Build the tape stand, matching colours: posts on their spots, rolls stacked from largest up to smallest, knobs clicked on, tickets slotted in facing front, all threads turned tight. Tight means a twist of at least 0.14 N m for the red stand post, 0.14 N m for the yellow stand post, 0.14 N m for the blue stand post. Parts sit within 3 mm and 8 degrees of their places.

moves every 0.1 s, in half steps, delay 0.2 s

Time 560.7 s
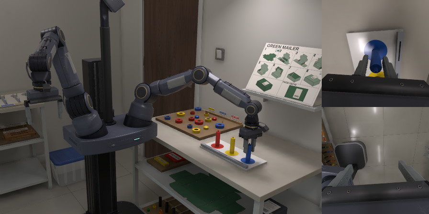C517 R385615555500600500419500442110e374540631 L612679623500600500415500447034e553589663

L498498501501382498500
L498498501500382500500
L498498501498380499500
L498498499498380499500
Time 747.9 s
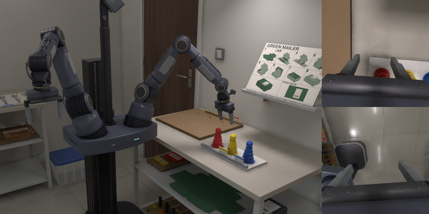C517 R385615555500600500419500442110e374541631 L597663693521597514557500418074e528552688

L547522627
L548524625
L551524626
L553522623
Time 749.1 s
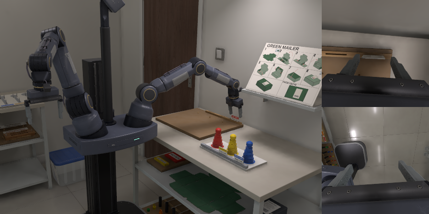C517 R385615555500600500419500442110e374541631 L628677762521597514557500418074e552586719

L498498499501498498500
hold
L498498499
L498500499
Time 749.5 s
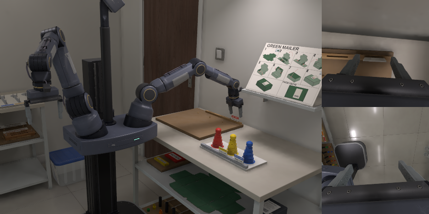C517 R385615555500600500419500442110e374541631 L628677762521597515558500418074e553588720

L496514499500496500500
L494530500500492500500
L496536499
L498530499500498500477
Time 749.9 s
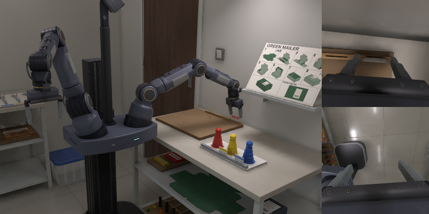C517 R385615555500600500419500442110e374541631 L628679762521597515559500419074e553588720

L498516499
hold
hold
hold
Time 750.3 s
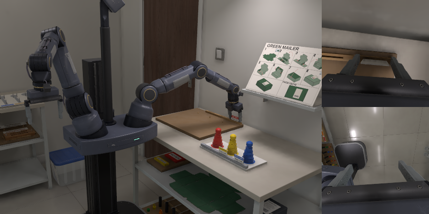C517 R385615555500600500419500442110e374541631 L628684762520597516561500421074e555592720

hold
L498492499
L496468499
L494442492
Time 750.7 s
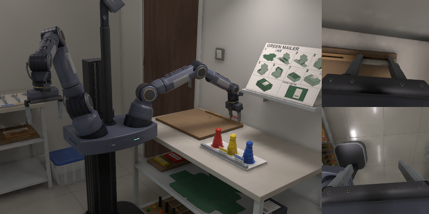C517 R385615555500600500419500442110e374541631 L628684762521597515561500420059e554592720

L482438471
L467450444
L451460414
L437466391
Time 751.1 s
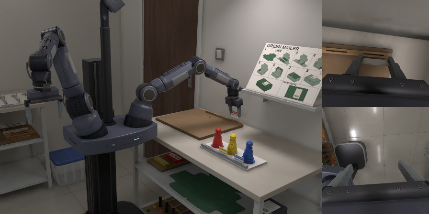C517 R385615555500600500419500442110e374541631 L625675758521597515561500421059e552585718

L432468381500502500500
L428470378
L428470380
L429472382499502502500
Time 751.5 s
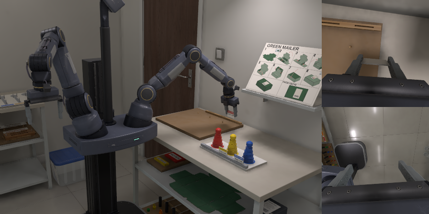C517 R385615555500600500419500442110e374541631 L613668736522596516560499420059e543567707

L432470381
L432470381e439454475
L432470381500502500500e440460484
L432472381e445466488
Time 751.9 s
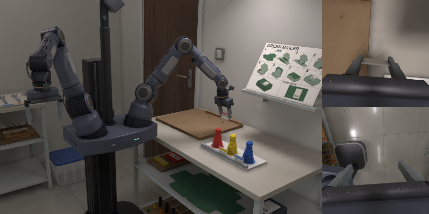C517 R385615555500600500419500442110e374541631 L598662712521597515559499419059e530554697

L430472378e450472491
L433472383
L438476389500502500500
L443486399
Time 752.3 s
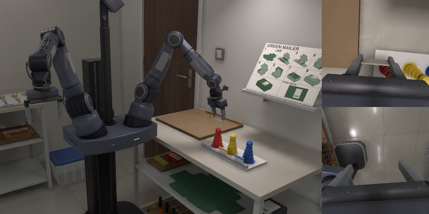C517 R385615555500600500419500442110e374541631 L584656687522596515558500419059e519546695

L454518419
L464556439
L473594452
L474610456
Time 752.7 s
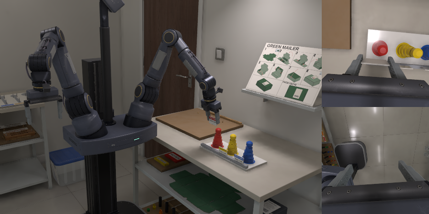C517 R384615555500600500419500442110e374541631 L573657668522596515558500418059e514544692

L478602464
L483574474
L490538486
L495512496
